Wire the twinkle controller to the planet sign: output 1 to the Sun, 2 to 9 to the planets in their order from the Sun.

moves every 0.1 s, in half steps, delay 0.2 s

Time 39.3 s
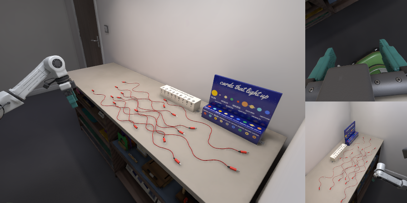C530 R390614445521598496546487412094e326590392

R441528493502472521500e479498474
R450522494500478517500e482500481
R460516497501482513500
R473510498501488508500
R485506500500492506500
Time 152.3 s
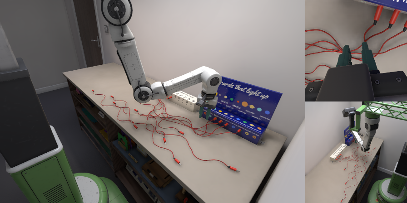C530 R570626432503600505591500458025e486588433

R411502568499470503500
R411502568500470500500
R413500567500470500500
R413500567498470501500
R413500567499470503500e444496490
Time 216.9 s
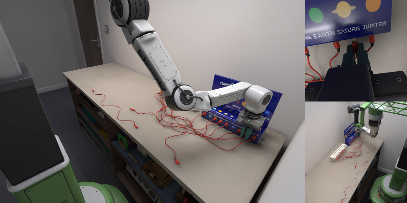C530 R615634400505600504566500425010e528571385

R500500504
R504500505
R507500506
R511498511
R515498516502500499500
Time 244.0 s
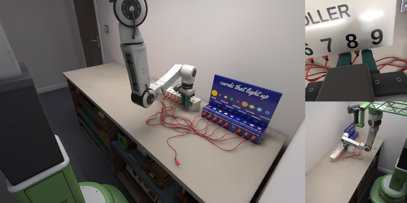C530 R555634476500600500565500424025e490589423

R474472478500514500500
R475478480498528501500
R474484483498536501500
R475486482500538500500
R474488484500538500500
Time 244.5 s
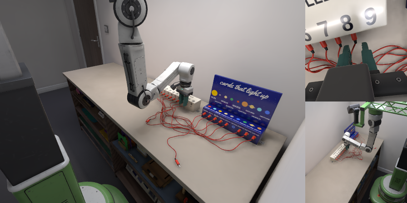C530 R549629471500600500555500416025e483589422

R474490484500538500500
R472492485500538500500
R474494484500538500500
R472496485500538500500
R472498485498538501500
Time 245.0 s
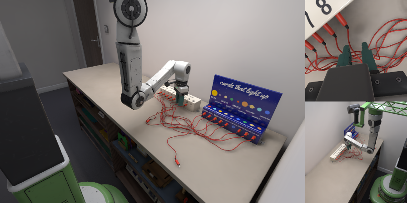C530 R542626467500600500523500403025e475589420

R471498486500538500500
R471500486500538500500e461496500
R471500486500538500500e460494503
R472500485500538500500
R471500486500538500500
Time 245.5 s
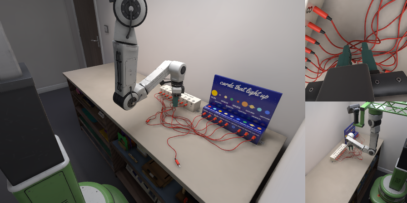C530 R535626463500600500488500401025e466589419

R471498486500538500500
R473498487500538500500
R473500487500538500500
R471500486498538501500
R471500486498538501500
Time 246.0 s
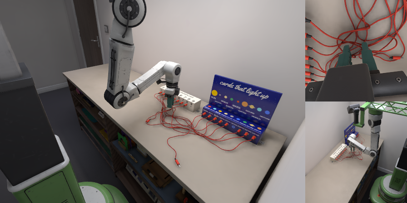C530 R528626460500600500454500411025e456586419

R471500486500538500500
R471500486500538500500
R471500486500538500500
R472500485500538500500
R471500486500538500500
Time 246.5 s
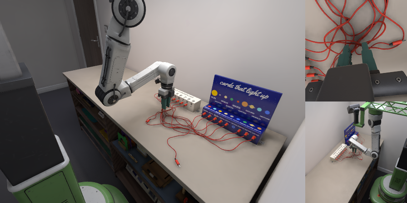C530 R521626457500600500429500430025e447583420

R472500485500538500500
R471498486500538500500
R472498485500538500500
R471500488500538500500
R471500486500538500500
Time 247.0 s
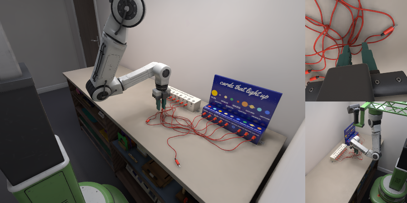C530 R512626453500600500408500462025e434577424

R471500486500538500500
R472500485500538500500
R471502486500538500500
R471502486498538501500
R472504485498538501500
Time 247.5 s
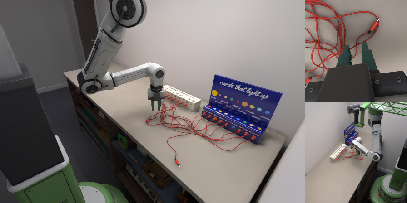C530 R505626449500600501400500496025e423569428

R473508487500538500500
R473512487500538500500
R476514488500538500500
R483520490500538500500
R486526493499538498500
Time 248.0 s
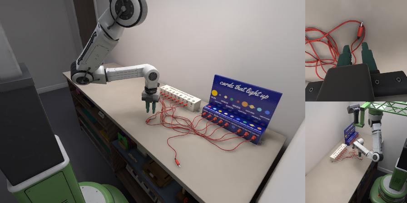C530 R498628446500600500405499531025e415560435

R492528497500536500500
R497526497500532500500
R499516498500520500500
hold
hold
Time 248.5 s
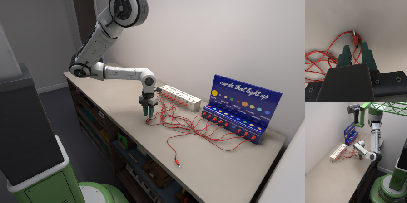C530 R495634444500600501418500557025e414556443

hold
R503506501500500500490
R503514501500498500500
R503518501
R500518500500496500500
R500516500
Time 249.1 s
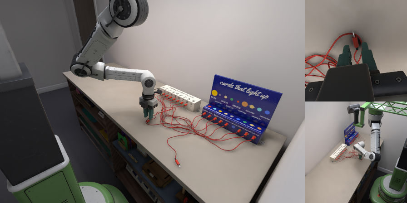C530 R495636445500600500420500560024e415556443

R500516500
R500516500
R502516499
R500510500
hold
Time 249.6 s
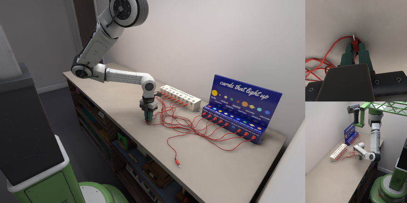C530 R496641445500600500419500558015e416558443

R500502500500500500485
hold
hold
hold
hold
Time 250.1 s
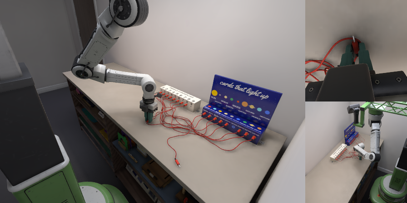C530 R496642445500600500419500558015e416558443

hold
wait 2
R502484499499498498500
R502466499499492498500
R500460500500480500500
R503462501500470500500
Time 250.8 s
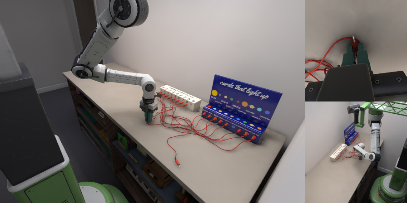C530 R496640445500600500418500557010e415557442

R507466501498464501500
R510470503498462501500e508520460
R515474505500462500500
R517476506501462502500
R523478508501462502500
